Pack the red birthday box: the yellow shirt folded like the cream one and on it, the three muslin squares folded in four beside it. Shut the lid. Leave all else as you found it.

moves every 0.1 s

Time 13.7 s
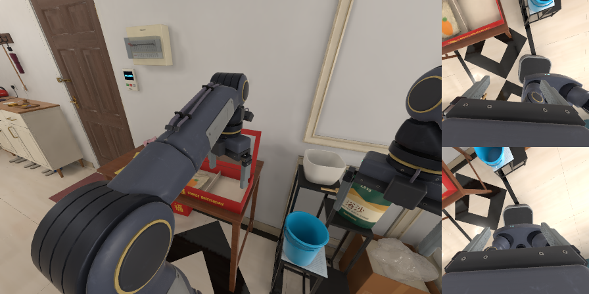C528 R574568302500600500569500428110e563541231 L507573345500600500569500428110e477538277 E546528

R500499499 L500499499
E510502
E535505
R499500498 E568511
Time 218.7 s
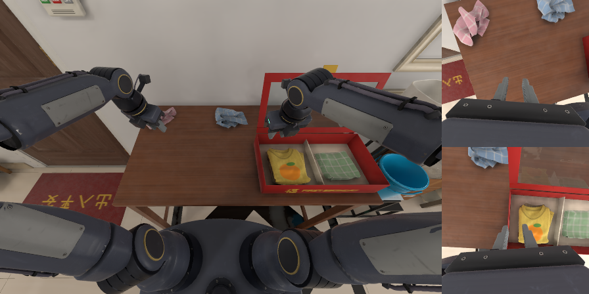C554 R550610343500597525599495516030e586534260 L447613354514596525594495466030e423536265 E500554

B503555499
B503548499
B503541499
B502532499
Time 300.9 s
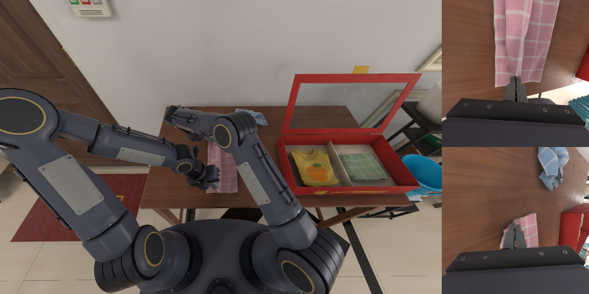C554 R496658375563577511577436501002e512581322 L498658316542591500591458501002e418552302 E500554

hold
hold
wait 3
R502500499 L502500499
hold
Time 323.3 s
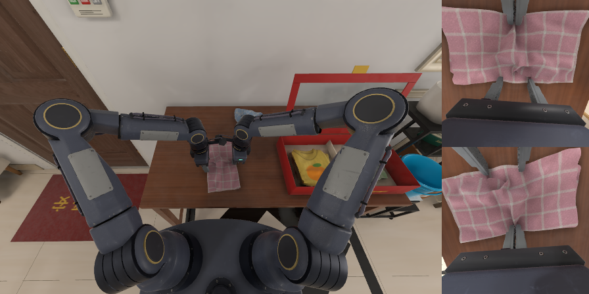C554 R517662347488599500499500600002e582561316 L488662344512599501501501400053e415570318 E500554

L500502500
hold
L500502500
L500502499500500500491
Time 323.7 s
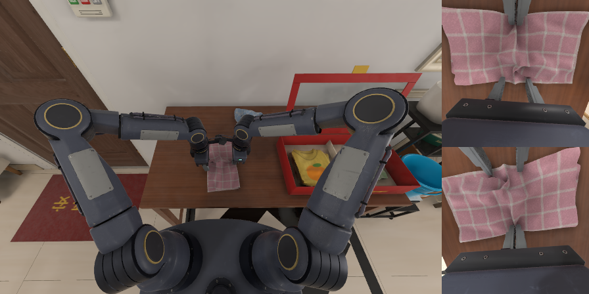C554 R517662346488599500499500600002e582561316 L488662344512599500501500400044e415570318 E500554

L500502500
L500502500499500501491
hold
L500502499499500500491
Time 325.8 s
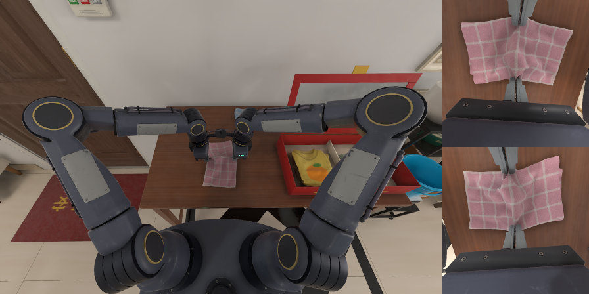C554 R517653346487599500498500600002e584557311 L488653345512599500500500400002e415566315 E500554

R500479499 L501479499
R500476500 L500476499
R500475499 L500475499e498493493
R500473499 L500473499e498494493
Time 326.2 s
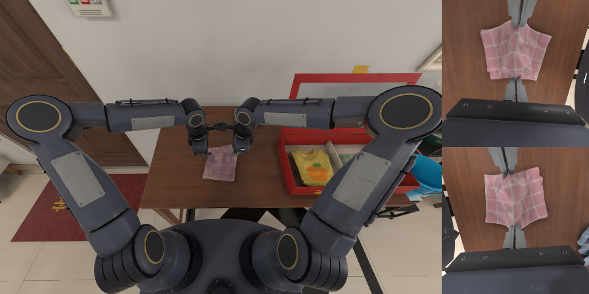C554 R517643346487599500498500600002e584553307 L488643345512599500500500400002e414562311 E500554

R500472499 L500472499
R500471499 L500471500
R500471499 L500471499
R500472499 L501471499
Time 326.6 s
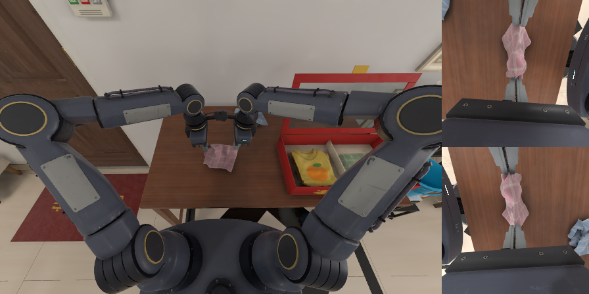C554 R517631346487599500498500600002e585550302 L488631345512599500500500400002e414558307 E500554

R500471500 L501471500
R500472500 L500472500
R500473500e501497495 L500473501
R500476500 L500476501
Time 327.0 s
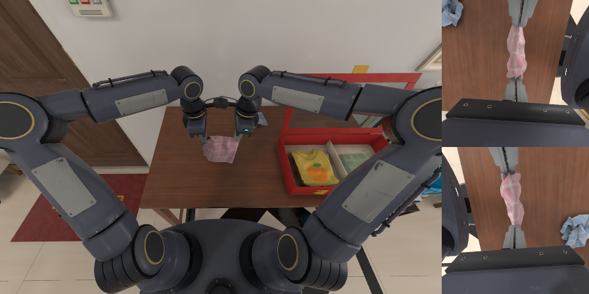C554 R517619346487599500498500600002e585547298 L488619346512599500500500400002e415554303 E500554

R501478501 L500478501
R500480500 L500480501e502499500
R500483500 L501482501
R500484501 L500484501
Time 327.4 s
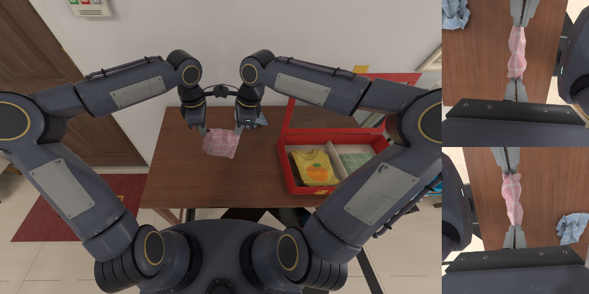C554 R517611347487599500498500600002e584546296 L488611346512599500500500400002e416553303 E500554

R500486500 L500486500
R500487500 L500488501
R500488500 L500488501
R500490500 L500490500
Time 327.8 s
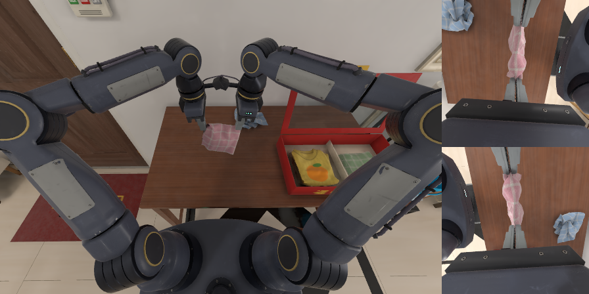C554 R517605347487599500498500600002e583545296 L488605347512599500500500400002e417552302 E500554

R500494499 L500493499
R500497499
hold
L500500499
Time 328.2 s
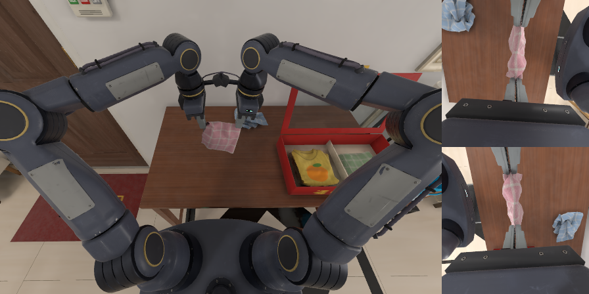C554 R517603348487599500498500600002e583545296 L488603347512599500500500400002e418552302 E500554

hold
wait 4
B500498500
B499491500
B499482500
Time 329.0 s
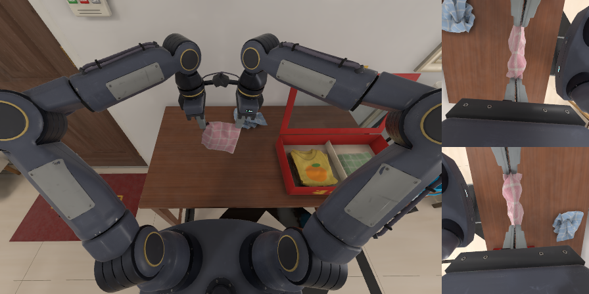C554 R517603347488599500498500600002e583545296 L488603347512599500500500400002e418552302 E500554

B498473501
B498463501
B497456501
B496448501
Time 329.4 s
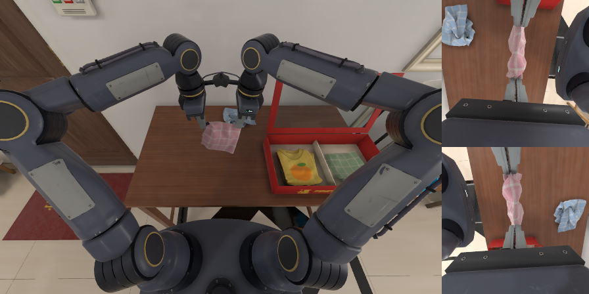C554 R517603347487599500498500600002e581545296 L488603347512599500500500400002e415552302 E500554

B496443501
B496438501
B496434501
B495432501
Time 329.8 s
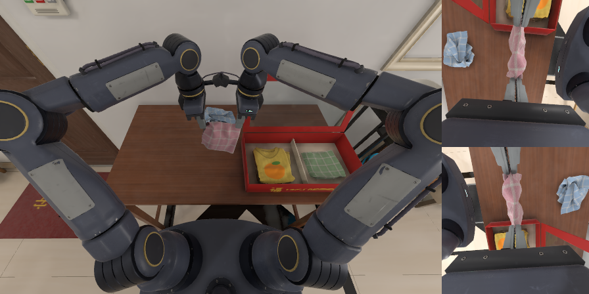C554 R517603348487599500498500600002e580545296 L488603347512599500500500400002e414552302 E500554

B495430502
B495430502
B496433501
B496437501
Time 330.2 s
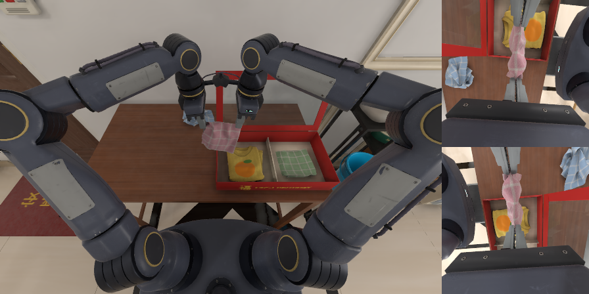C554 R517603348487599500498500600002e579545296 L488603347512599500500500400002e414552302 E500554

B496441501
B496447501
B497453501
B497460501
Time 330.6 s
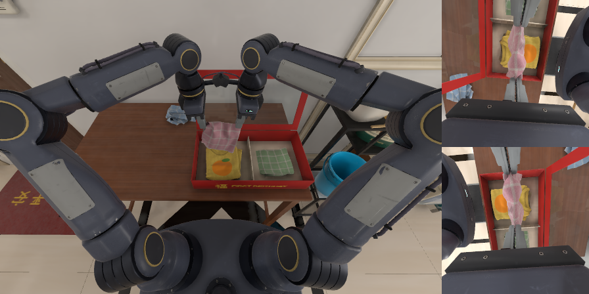C554 R517603348487599500498500600002e581545296 L488603347512599500500500400002e415552302 E500554

B498469500
B498478500
B499488500
hold
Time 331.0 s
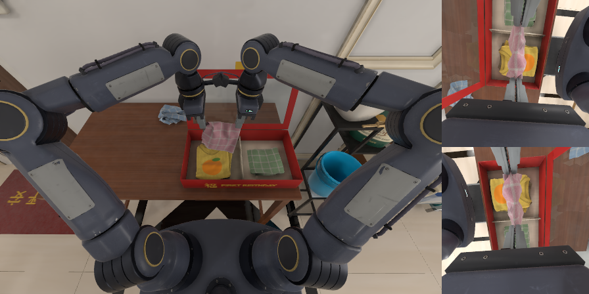C554 R517603348487599500498500600002e582545296 L488603347512599500500500400002e417552302 E500554

hold
hold
hold
hold
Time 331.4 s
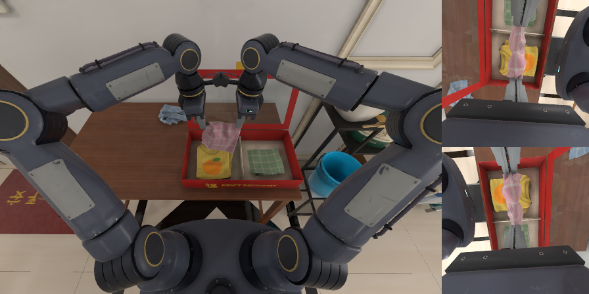C554 R517603348487599500498500600002e583545296 L488603347512599500500500400002e418552302 E500554

hold
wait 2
R504499500 L504499500
R508499500 L508500500
R511500500 L511500501
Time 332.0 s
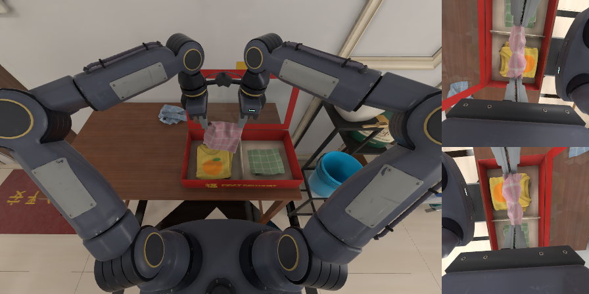C554 R519603348487599500498500600002e584545295 L490603348512599500500500400002e419552303 E500554

R511500501 L511499501
R512499501 L511499501
R512499501 L512500501
R512500501 L512500501
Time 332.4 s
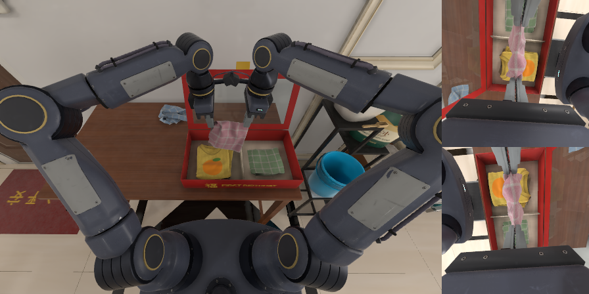C554 R524603349487599500499500600002e586544292 L495603348512599500500500400002e422552306 E500554

R513500502 L513500502
R513500502 L513500503
R514499503500501500500 L514500503
R515499503 L515500503
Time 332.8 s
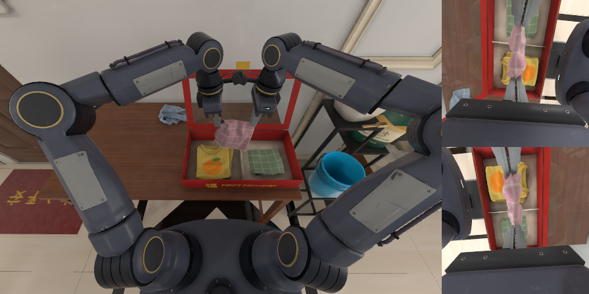C554 R530603350487599500499500600002e588544290 L501604350512599499500499400002e427553310 E500554

R517500504 L516500503
R517501504 L517501504
R518500504 L518501505
R518500505500501499500 L518501505
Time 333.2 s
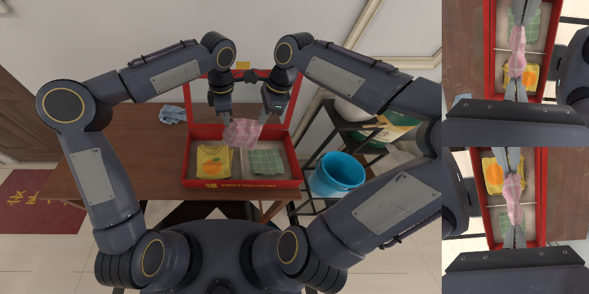C554 R538603352487599500500500600002e590544288 L509604352512599499500499400002e433555314 E500554

R519501506 L518501505
R520501506 L519501506501501499500e518508512
R520501507 L520501507e519509512
R520501507 L520502507e521508511
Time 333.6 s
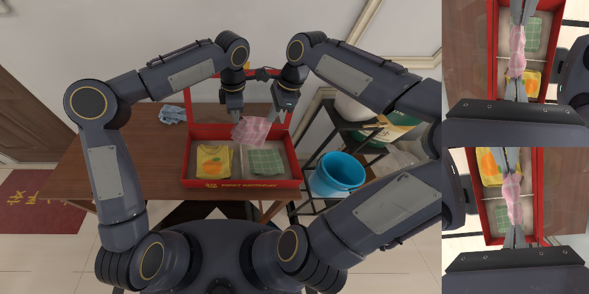C554 R546604356488599500500500600002e591545287 L517605356512599500499500400002e441558318 E500554

R521502508 L521502508e522507510
R523503510 L522504510
R524505512 L523506511
R525509514 L524509513
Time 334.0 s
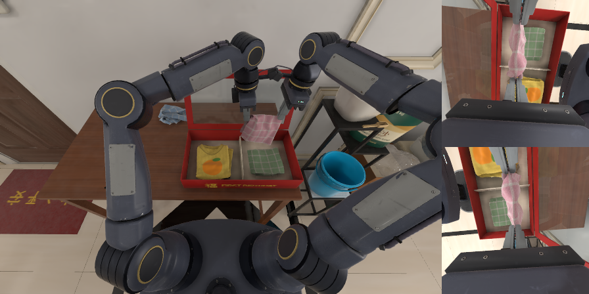C554 R557606361488599499500501600002e594547288 L527607360512599500499500400002e451561322 E500554

R525511515 L524511514
R523513515 L522514514
R519515514 L520516514
R512517511e508512511 L514517512
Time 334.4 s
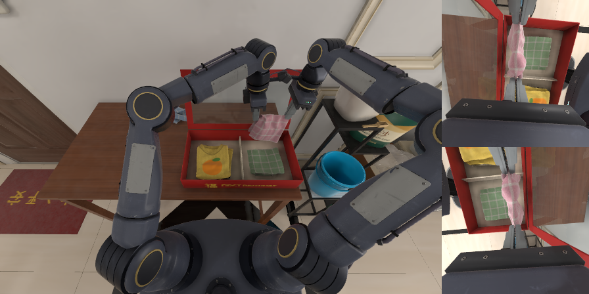C554 R566613367487599499500501600002e596551292 L536614367512599500499500400002e462567326 E500554

R506518508 L508518510
R502522506 L503522507
R500526505 L501524505
R499527503501500500500 L499526504
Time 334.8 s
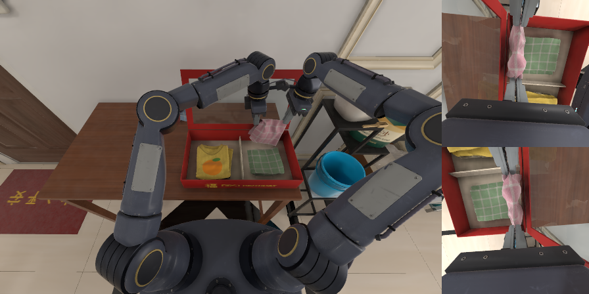C554 R567623370488599500500500600002e599555296 L538624370512599500499500400002e465572328 E500554

R499524499502500500500 L499525502e497513508
R499519491503501500500 L499522495502500500500
R499516483504500500500 L499518488503500500500
R499512478504500500500 L498514482504500500500
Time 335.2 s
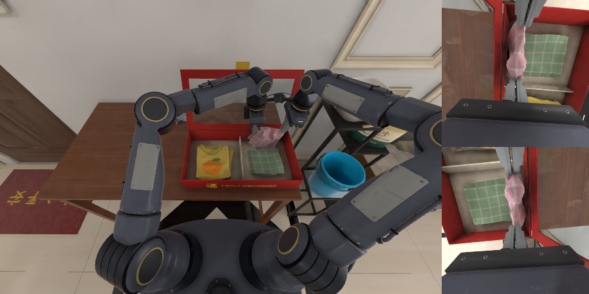C554 R567632366488599504500496600002e601554293 L538633368512599503499503400002e462574330 E500554

R499510477504500500500 L498512478504500500500
R499508477504500500500 L499510478504500500500
R499507478504500500500 L499507479503500500500
R499505480503500500500 L499505480503500500500
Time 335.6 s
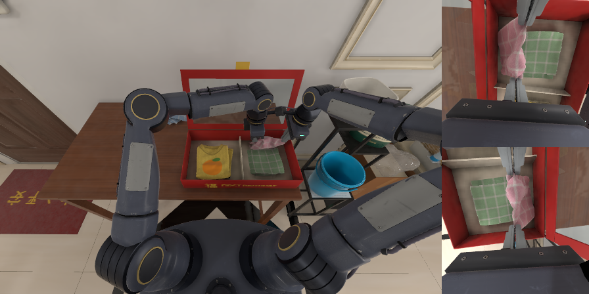C554 R567636357488599510501490599002e601549284 L538638359512599508500509400002e458570328 E500554

R498505481503500500500 L499504481504500500500
R498505482503500500500 L499504481503500500500e496495497
R499504483503500500500 L499504483503500500500e496497498
R500505485503500500500 L499505485503500500500
